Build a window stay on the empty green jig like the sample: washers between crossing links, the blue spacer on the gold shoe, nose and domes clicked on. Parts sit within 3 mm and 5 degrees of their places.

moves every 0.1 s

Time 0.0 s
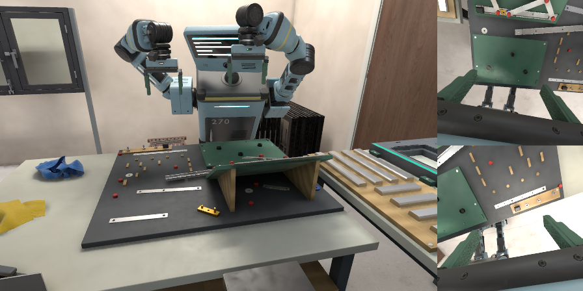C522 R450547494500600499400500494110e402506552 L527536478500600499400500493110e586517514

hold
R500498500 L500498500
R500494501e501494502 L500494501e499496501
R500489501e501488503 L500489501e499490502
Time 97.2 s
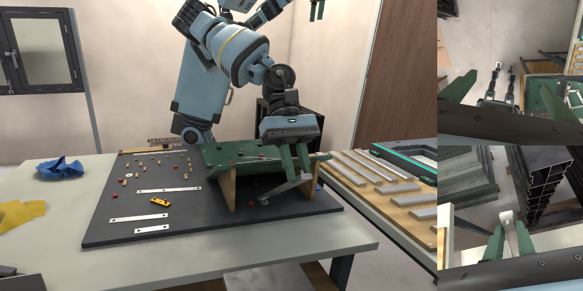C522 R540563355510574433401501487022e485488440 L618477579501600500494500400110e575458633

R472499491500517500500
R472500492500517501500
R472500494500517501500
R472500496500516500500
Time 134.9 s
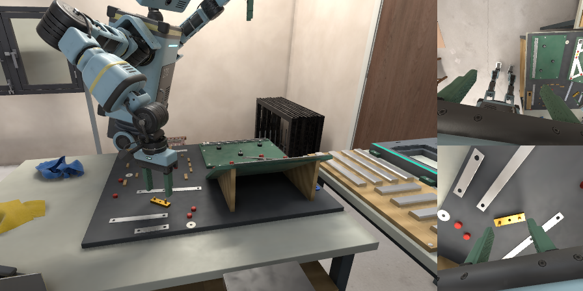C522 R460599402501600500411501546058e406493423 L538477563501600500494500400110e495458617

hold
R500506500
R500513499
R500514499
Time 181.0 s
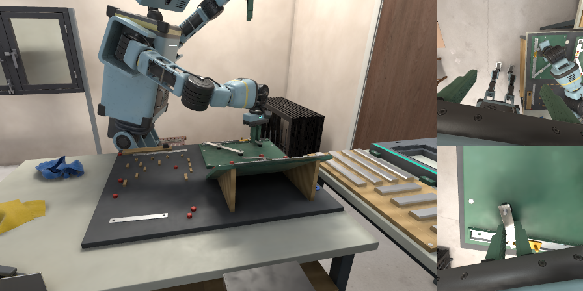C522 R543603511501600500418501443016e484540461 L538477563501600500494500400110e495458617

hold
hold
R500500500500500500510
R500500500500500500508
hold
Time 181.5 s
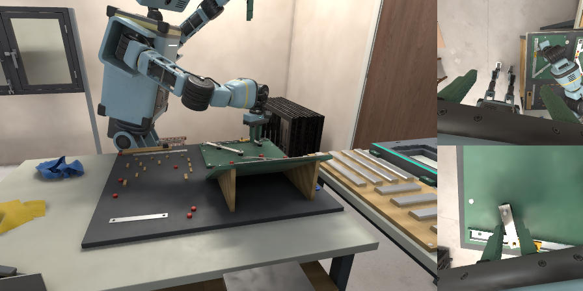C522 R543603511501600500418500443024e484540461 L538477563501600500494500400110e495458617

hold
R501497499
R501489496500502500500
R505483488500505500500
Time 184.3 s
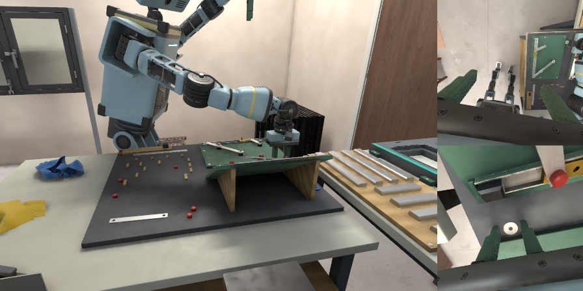C522 R561608465500600500402500481033e485537461 L538477563501600500494500400110e495458617

hold
hold
hold
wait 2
R499489502500499500500
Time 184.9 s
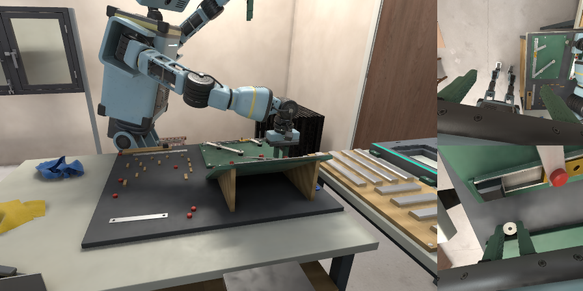C522 R561608465500600500402500481022e485537461 L538477563501600500494500400110e495458617

R498480507500497500500
R492480523500494500500
R486488542500492500500e495498492
R483492550500491500500
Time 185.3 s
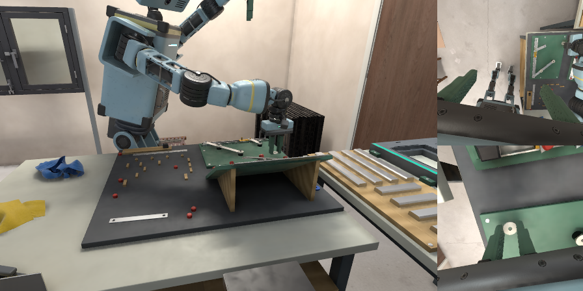C522 R557601478501600500404501471022e483536457 L538477563501600500494500400110e495458617

R483491551500490501500
R482488550500490501500
R484484548500491500500
R487485537501493500500
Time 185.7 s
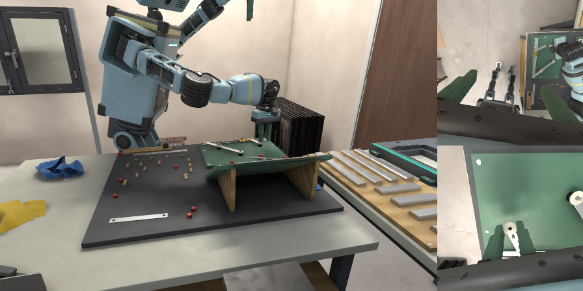C522 R550595499501600499409501458022e483537458 L538477563501600500494500400110e495458617

R491490525501496501500
R496495513
R499498504500499500500
hold
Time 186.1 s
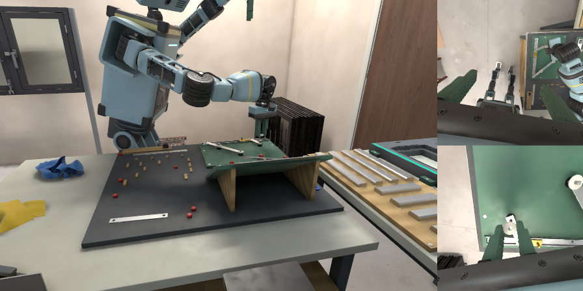C522 R548593503501600500410500456022e485536459 L538477563501600500494500400110e495458617

hold
R499508502e501500500
R498515504
R498514503
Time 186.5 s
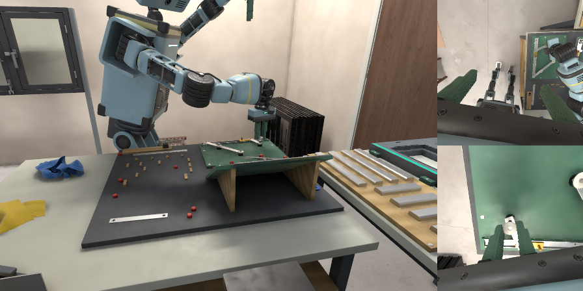C522 R548596504500600500410500456022e485537460 L538478563501600500494500400110e495458617

R500508501500499500500
R499507500500492500500
R499507500500485500500
R500506500500482500500
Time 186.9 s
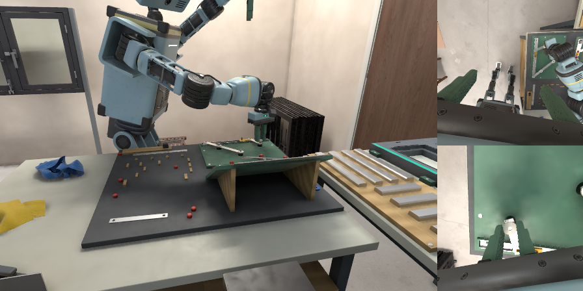C522 R548599505501600500418501443022e484538460 L538477563501600500494500400110e495458617

R500506500500483500500
R499509500500489500500
R500509500
hold
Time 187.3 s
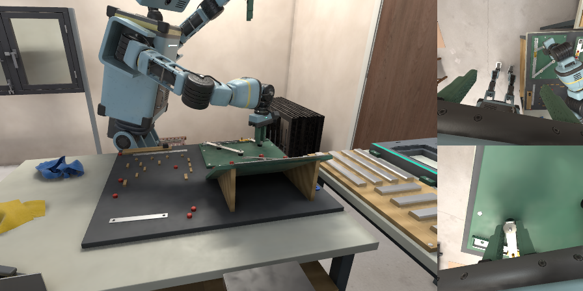C522 R548602504501600500426500433021e484539460 L538477563501600500494500400110e495458617

R500503501
hold
hold
R500502501500500500510
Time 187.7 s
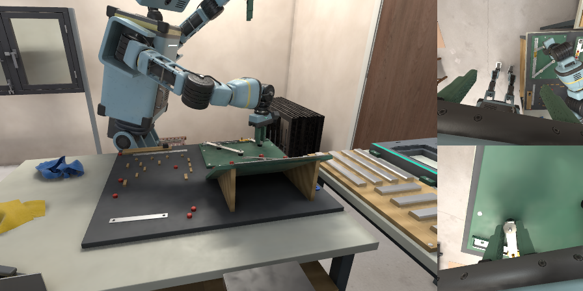C522 R548602504501600500426501433021e484539460 L538477563501600500494500400110e495458617

R500500501
hold
R501497500
R500489500
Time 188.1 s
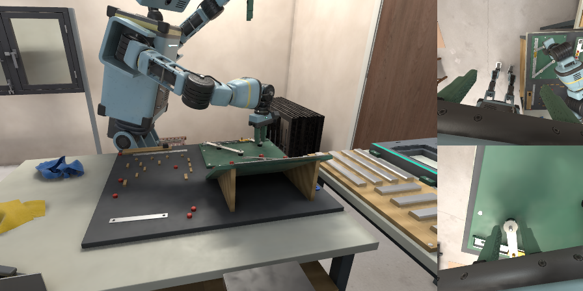C522 R548601504501600500426500433031e484539460 L538477563501600500494500400110e495458617

R500480500
R500476500
R500479500
R500487500
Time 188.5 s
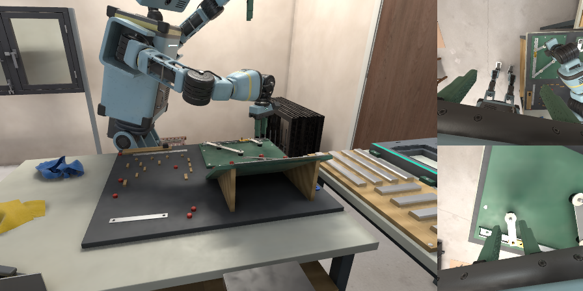C522 R548592505501600500426501433031e485535459 L538477563501600500494500400110e495458617

hold
hold
hold
B503501500
B510503500
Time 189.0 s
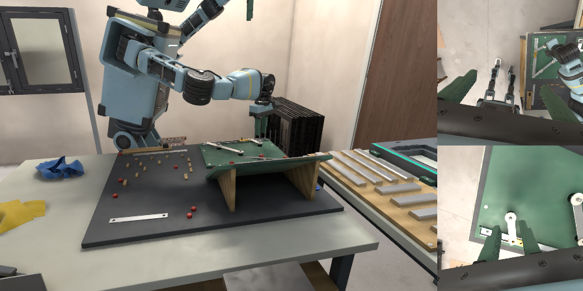C522 R548591505501600500426501433031e485535459 L538477563501600500494500400110e496458617

B521505500
B533508500
B543511500
B551514499
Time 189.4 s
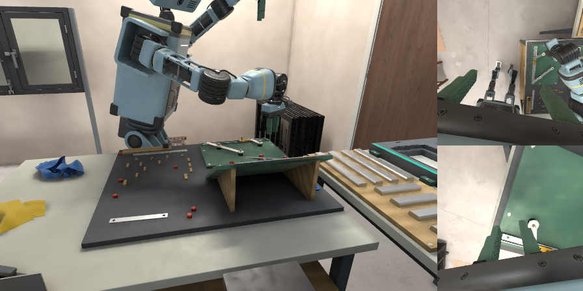C522 R564592507501600500426501433031e498535461 L554477566501600500494500400110e508458619

B557515499
B562516499
B563516500
B564516500
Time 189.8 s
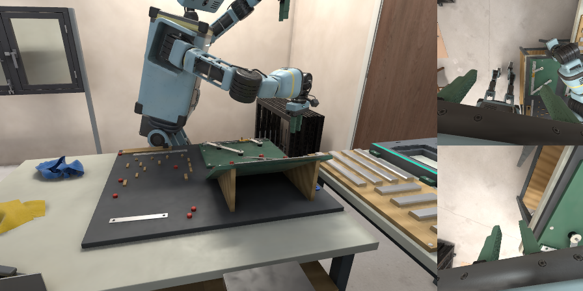C522 R591592512501600500426501433031e525535466 L582477571501600500494500400110e535458624

B561516500
B556515499
B550513499
B542511499
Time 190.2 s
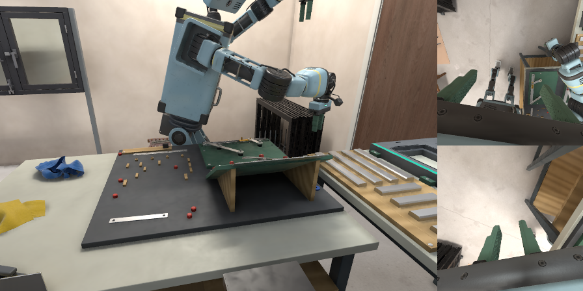C522 R615592517501600500426500433031e550535471 L606478576501600500494500400110e560458629

B534509500
B523506500
B512503500
hold
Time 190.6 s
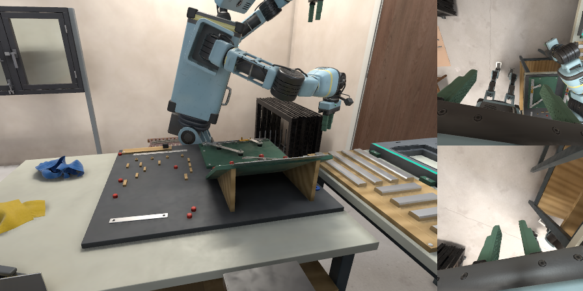C522 R624592518500600500426500433031e561535473 L615478577500600500494500400110e572458631

hold
hold
hold
hold
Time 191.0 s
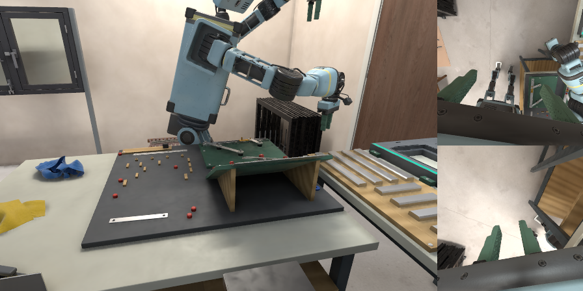C522 R623592518501600500426501433031e560535473 L614477577501600500494500400110e571458631

hold
hold
R499498500500500500504
R499490498500498501500
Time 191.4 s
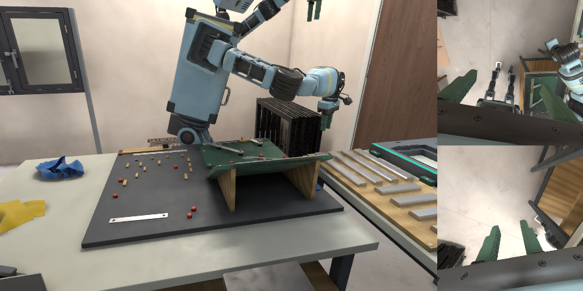C522 R623591518501600500426500433035e561535473 L614477577501600500494500400110e571458631

R498482492500496502500
R492481476499492504500
R486488459499488506500
R483494450500486507500
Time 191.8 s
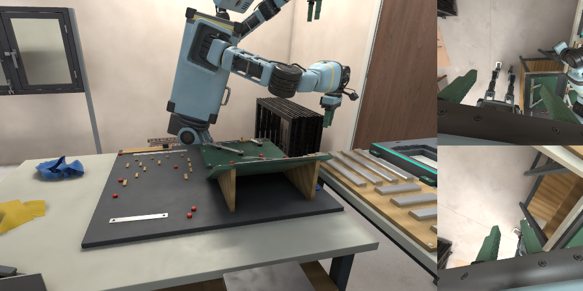C522 R619584506494600499436495423035e558531467 L614477577501600500494500400110e572458631

R483498449500486508500
R483500449500486508500
R483500449500486508500e484490481
R483500449501486508500
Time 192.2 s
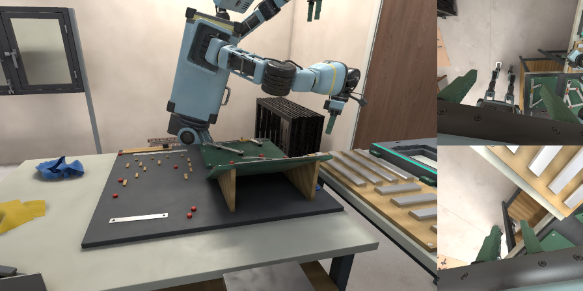C522 R611584484483599497455489411035e550528457 L614477577501600500494500400110e572458631

R483499449501486508500
R483500450501486508500
R484500449502486508500
R484500450502487508500
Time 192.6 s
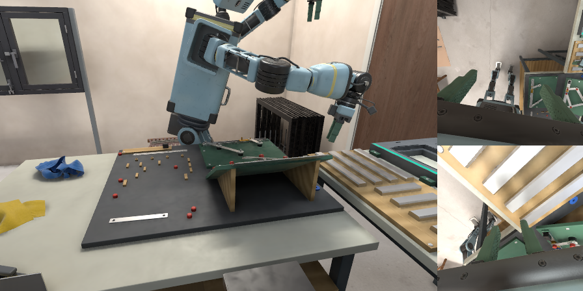C522 R604584462472596495475488404035e544525452 L614477577501600500494500400110e572458631

R483499449502487508500
R483499449503486508500
R483500449503486508500
R483501449503487508500e498493497
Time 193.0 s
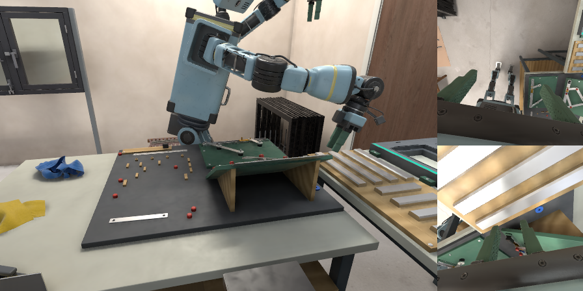C522 R596584440462592493497491400035e540524449 L614477577501600500494500400110e571458631

R482502450504487508500
R479510456504487508500
R477520465504487508500
R480523479503490506500
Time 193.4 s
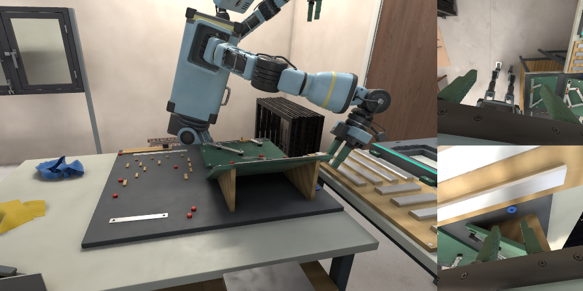C522 R586590423453588491515498401035e540524449 L614477577501600500494500400110e572458631

R486520491502494504500
R493512498
R498504500500499500500
hold
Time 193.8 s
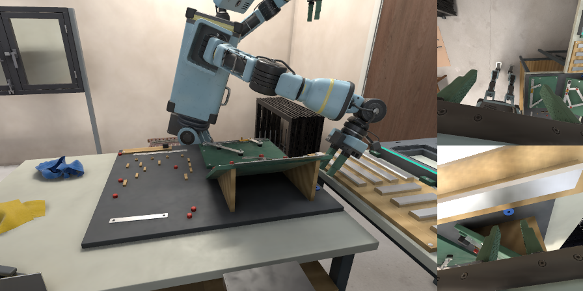C522 R584594421451587490519500402035e540526449 L614477577501600500494500400110e572458631

hold
R496514500
R490526499
R487529497
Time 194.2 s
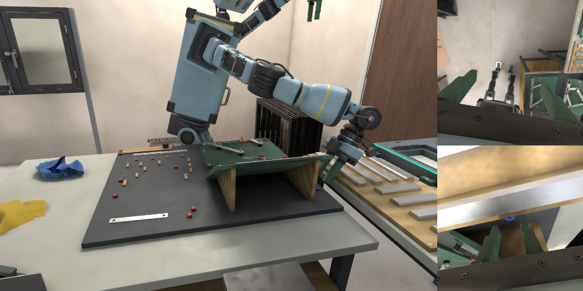C522 R581601421451587490519500402035e539529449 L614477577501600500494500400110e572458631

R487524497
R491515498
R495508499
hold
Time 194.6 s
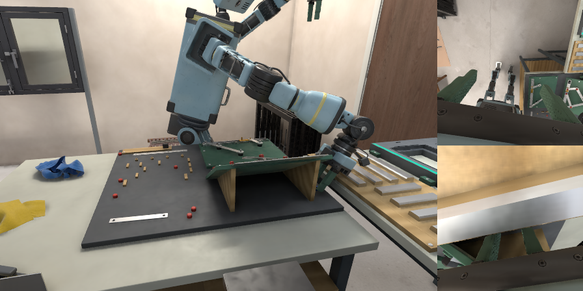C522 R578607420451587490519500402035e536531449 L614477577501600500494500400110e571458631

hold
R501500500500500500465
hold
hold
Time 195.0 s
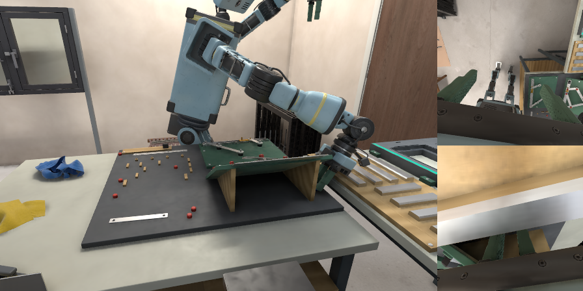C522 R578607420451587490519500402021e537531449 L614477577501600500494500400110e572458631

hold
hold
hold
R500500500500500500510
R500500500500500500508
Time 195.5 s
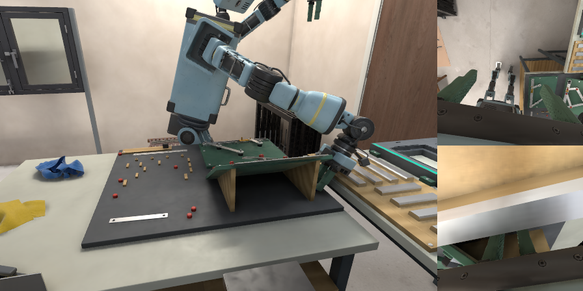C522 R578607420451587490519500402029e537531449 L614477577501600500494500400110e572458631

hold
hold
R498500500
R496500499
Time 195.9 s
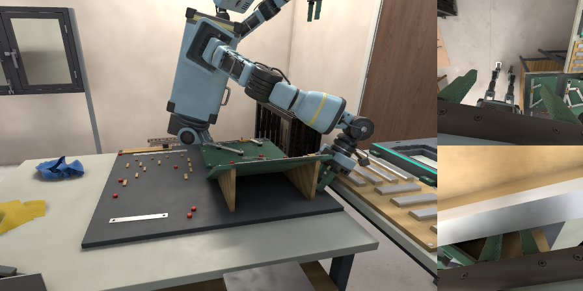C522 R578607420451587490519500402029e536531449 L614477577501600500494500400110e572458631

R496500499
hold
hold
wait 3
R499500499
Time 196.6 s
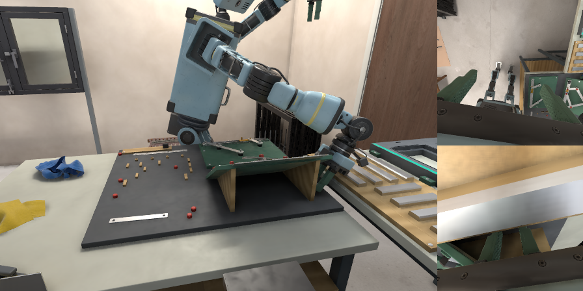C522 R577607420451587490519500402029e535531448 L614477577501600500494500400110e572458631

hold
hold
hold
R500501501
R501501501500500501471
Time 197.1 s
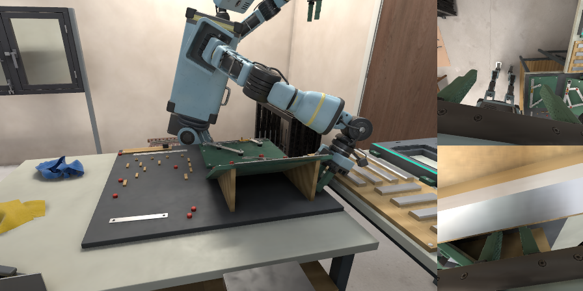C522 R576607420451587490519500402028e535531448 L614477577501600500494500400110e572458631

hold
hold
hold
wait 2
R502496500
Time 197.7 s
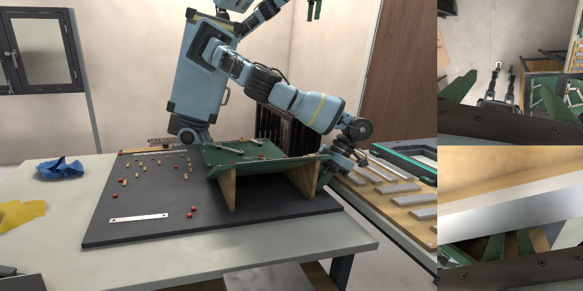C522 R577607420451586490519500402021e536531448 L614477577501600500494500400110e572458631

R505491501
R510482502
R513477503
R509484502
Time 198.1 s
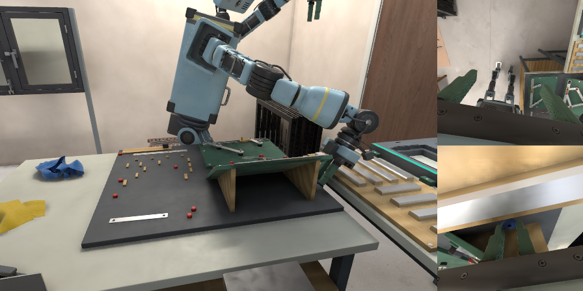C522 R580602420451587490519500402021e538529449 L614477577501600500494500400110e571458631

hold
R500500500
hold
hold
R502496500
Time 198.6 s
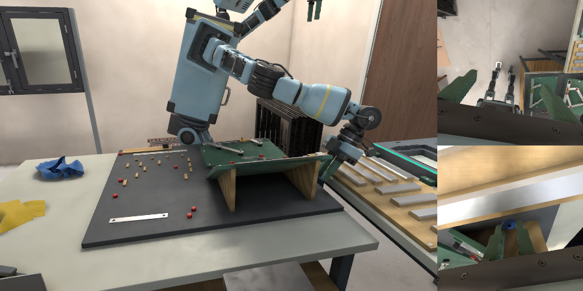C522 R581599421451586490519500402021e538529449 L614477577501600500494500400110e572458631

R505491501
R509485502
R510480502
R507476501e503487499
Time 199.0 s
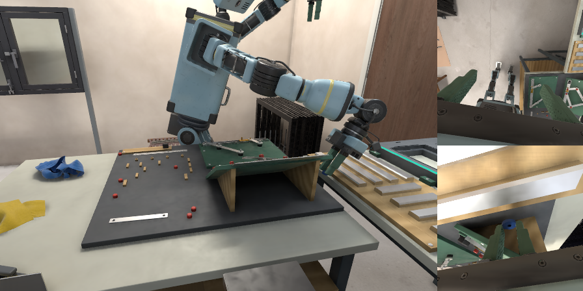C522 R584593421451587490519500402021e540527450 L614477577501600500494500400110e572458631

R503473500
R500463499
R499454500
R499459500
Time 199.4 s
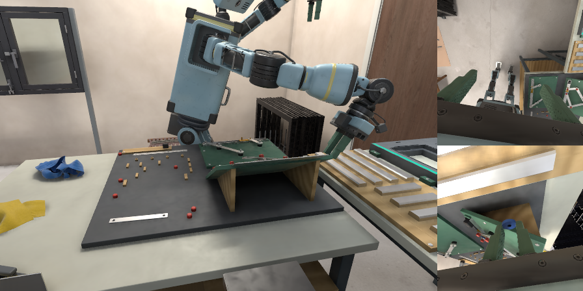C522 R585580421451587490519500402021e538520447 L614477577501600500494500400110e571458631

R500472500
R500486500
hold
hold
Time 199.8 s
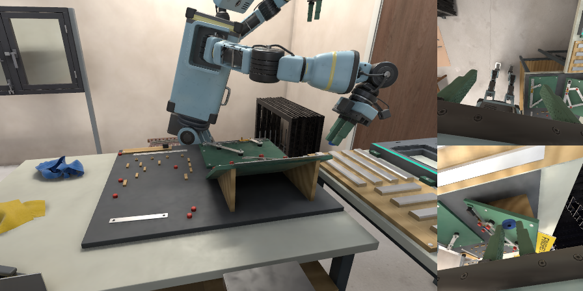C522 R585570421451587490519500402021e537517446 L614477577501600500494500400110e572458631

hold
B498501497
B491506490
B482513479
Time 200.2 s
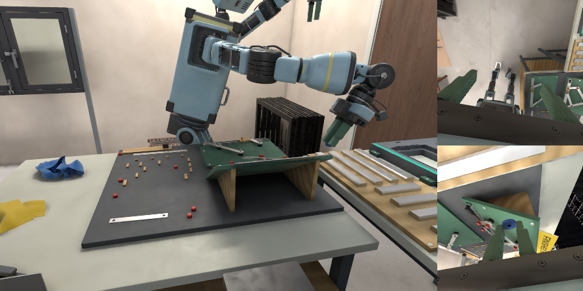C522 R580570421450586492517500401021e534517446 L613478576500600500492500400110e571458631

B473520468
B465526459
B459531452
B456535447
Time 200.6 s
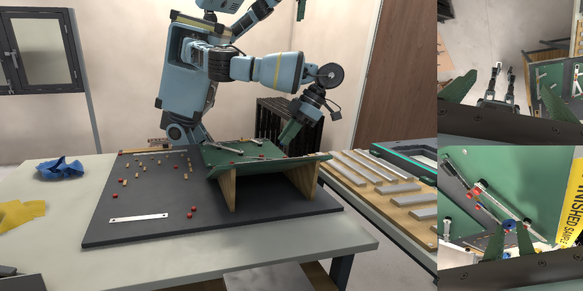C522 R544570425450587498504500400021e505517454 L596477574501600500479500402110e563458633

B454537443
B453537442
B454536444
B457533449
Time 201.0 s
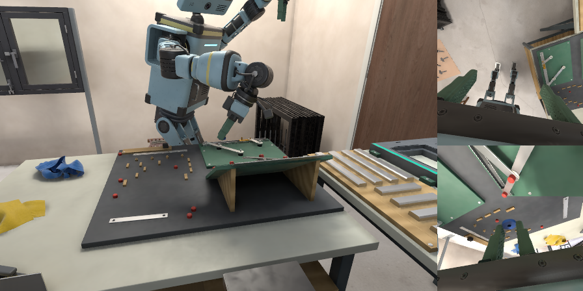C522 R503569435450587505489500401021e465517472 L577477575501600500465500406110e552458638

B462529454
B470523463
B477517472
B486510483
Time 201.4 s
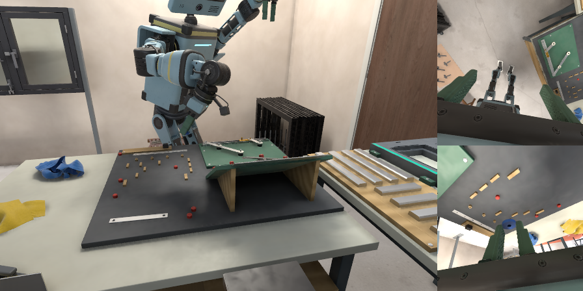C522 R471569447451587511477500403021e439517488 L562477577501600499453500412110e546458643

hold
hold
hold
hold
